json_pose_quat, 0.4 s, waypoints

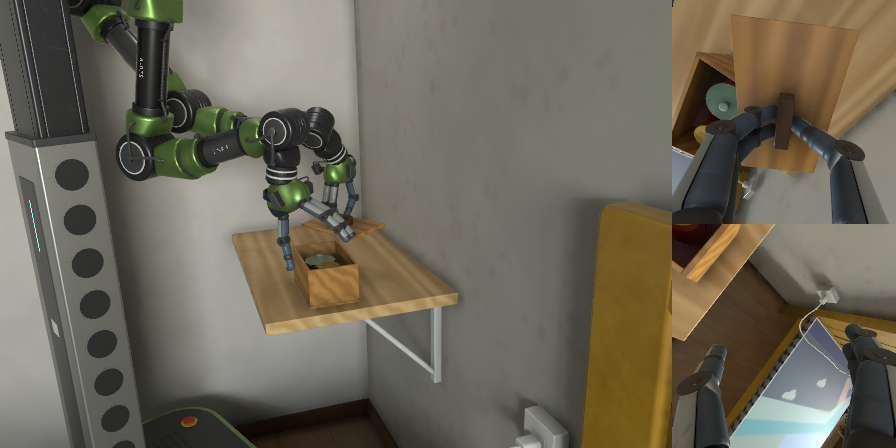R 202 -484 171, 22 -46 -86, 36 -79 50, 126, tips 0 -75 146, 12 74 147, -12 74 147. L 445 -274 147, 0 0 -100, 99 10 0, 10, tips 0 14 144, 12 -13 146, -12 -14 146. Base. Camera -424 -1310 515, 61 74 -27, 76 -64 -5
{"right": {"position": [0.202, -0.484, 0.171], "rotation": [0.254, 0.943, 0.207, 0.058], "gripper": 0.126, "thumb": [0.000, -0.075, 0.146], "index": [0.012, 0.074, 0.147], "middle": [-0.012, 0.074, 0.147]}, "left": {"position": [0.445, -0.274, 0.147], "rotation": [0.000, -0.671, -0.742, 0.000], "gripper": 0.010, "thumb": [0.000, 0.014, 0.144], "index": [0.012, -0.013, 0.146], "middle": [-0.012, -0.014, 0.146]}, "base": [0.000, 0.000, 0.000]}

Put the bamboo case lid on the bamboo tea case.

{"right": {"rotation": [0.255, 0.943, 0.207, 0.058]}, "left": {"position": [0.432, -0.353, 0.157], "rotation": [0.000, -0.835, -0.550, -0.001], "gripper": 0.000, "thumb": [0.000, -0.005, 0.136], "index": [0.012, 0.003, 0.140], "middle": [-0.012, 0.002, 0.139]}}
